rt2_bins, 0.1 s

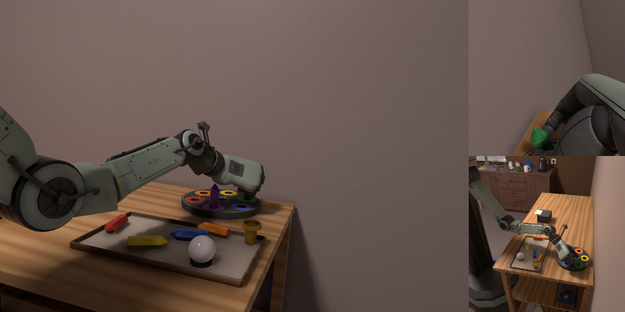R 909 5 864, 75 29 -59, 37 -93 1, 9, tips 19 36 148, 21 75 150, 9 54 76, -13 51 67. Base. Camera 104 -469 1098, 82 54 -16, 56 -83 7

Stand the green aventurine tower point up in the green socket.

0 128 128 128 128 128 128 255 128 128 128 128 128 128 128 128 128 128 128 128 128 128 128
